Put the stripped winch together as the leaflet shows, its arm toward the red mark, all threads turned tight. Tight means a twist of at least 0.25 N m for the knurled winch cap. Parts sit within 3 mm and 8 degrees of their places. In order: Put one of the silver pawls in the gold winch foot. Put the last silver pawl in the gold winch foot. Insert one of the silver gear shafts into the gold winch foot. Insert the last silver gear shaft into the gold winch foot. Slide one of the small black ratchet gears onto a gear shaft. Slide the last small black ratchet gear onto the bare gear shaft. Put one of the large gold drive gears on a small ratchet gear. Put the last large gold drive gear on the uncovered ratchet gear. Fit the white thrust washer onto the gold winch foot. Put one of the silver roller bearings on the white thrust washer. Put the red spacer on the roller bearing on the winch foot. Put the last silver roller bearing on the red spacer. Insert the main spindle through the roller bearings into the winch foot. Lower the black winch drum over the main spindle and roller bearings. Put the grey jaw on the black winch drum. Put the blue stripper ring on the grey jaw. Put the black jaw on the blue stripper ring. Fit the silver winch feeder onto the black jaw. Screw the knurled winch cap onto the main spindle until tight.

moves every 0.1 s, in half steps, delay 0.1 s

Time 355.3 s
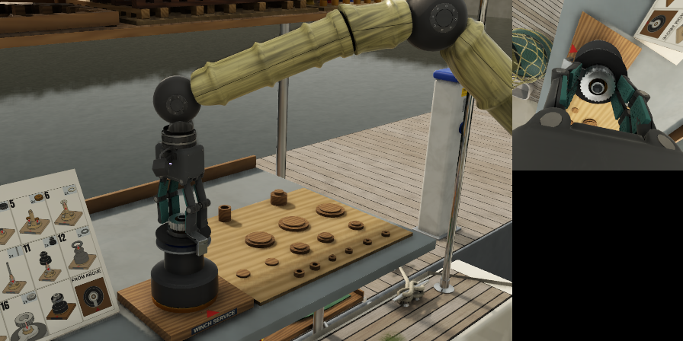C520 R468622516501600499419501559062e582529526

R502500501500398500500
R500498500500388500500e493518563
R499498497498386499500
R500500500498386499500
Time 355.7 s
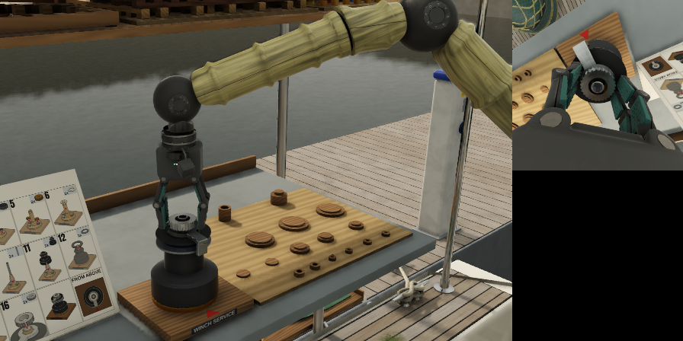C520 R468622516501600500400501492062e581531537

R500500500500384500500e493524556
R501498498500384500500
R500500500498386499500
R500500500498386499500e493532552
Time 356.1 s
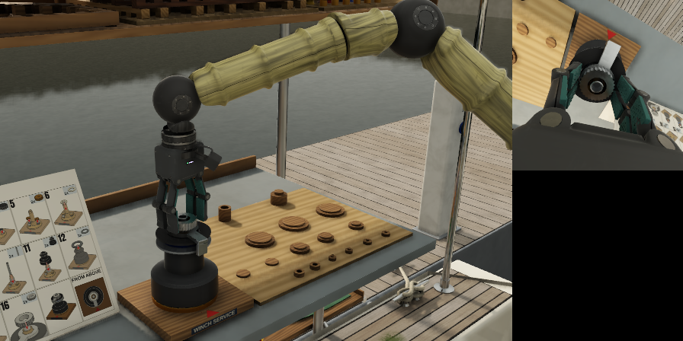C520 R468622516501600501442501419062e579536549

R500500500500386500500
R500500500500386500500e493534547
R501500498500386500500
R500502500498388499500
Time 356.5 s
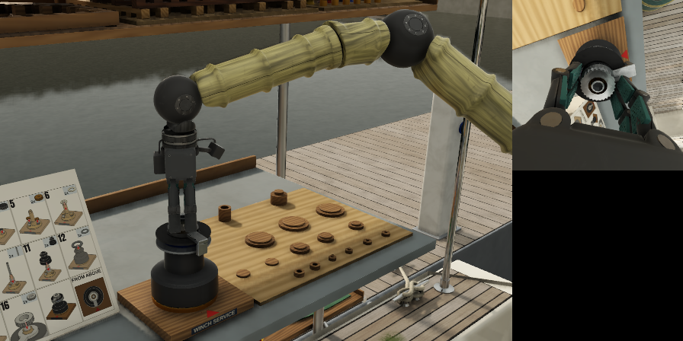C520 R468622516500600501523501403062e578543559

R500500500498390499500e492534537
R500500500500390500500
R500500500500390500500e493536533
R501500498500392500500
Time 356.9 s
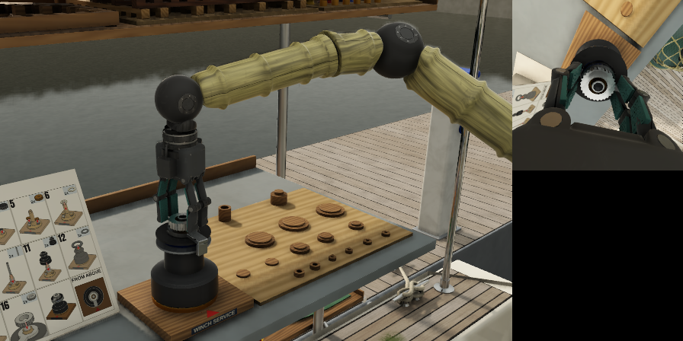C520 R468623516499600501588501452062e576550567

R500500500500392500500e493536528
R500500500500392500500
R500500500498394499500
R500500500500396500500e492532518
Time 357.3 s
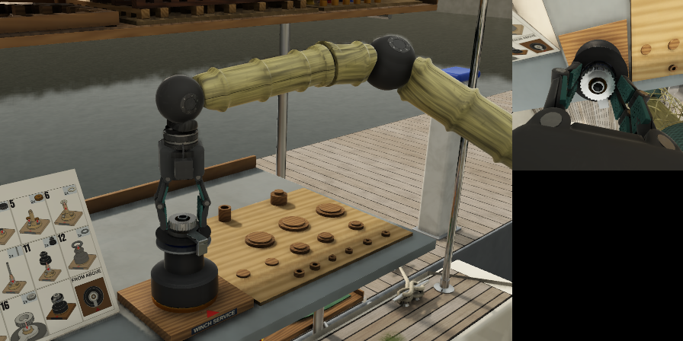C520 R468623516499600500595501531062e574558573

R501500498500396500500
R501500498500396500500e491532516
R500500500500396500500
R500500500500396500500e491528511
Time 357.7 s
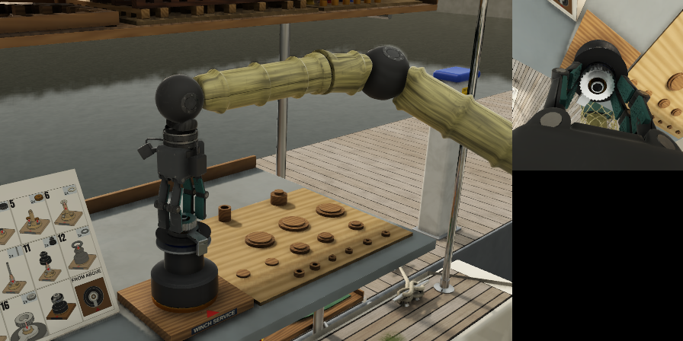C520 R468623516499600499545501589062e572564576

R500500500500408500500
R500500500500426500481
R501500498500456500500e497514505
hold
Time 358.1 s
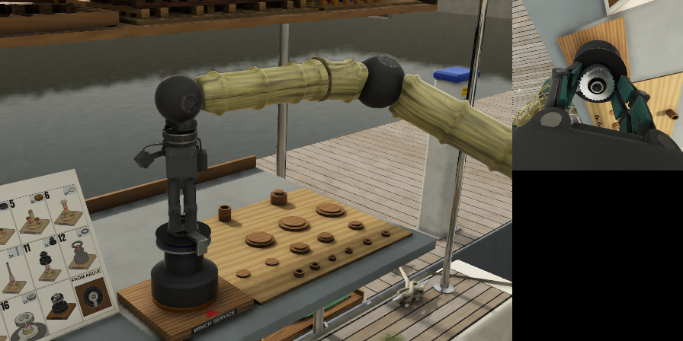C520 R468623516500600499479501598060e571569578

hold
R500500500500504500500
R500500500500526500500
R500500500500554500500
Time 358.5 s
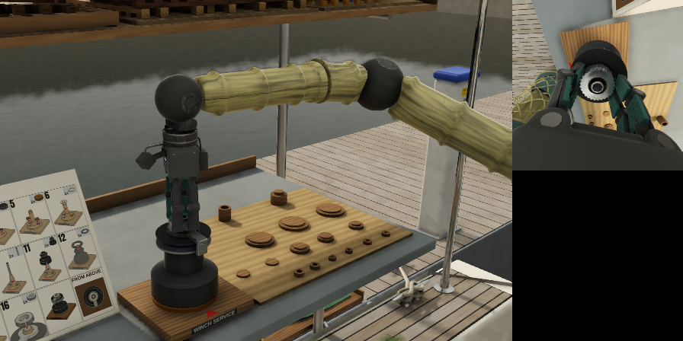C520 R468623515500600499473501596053e571570578

R500500500500580500500e504482493
R500500500500596500500
R500500500500602500500e507474488
R500500500500604500500
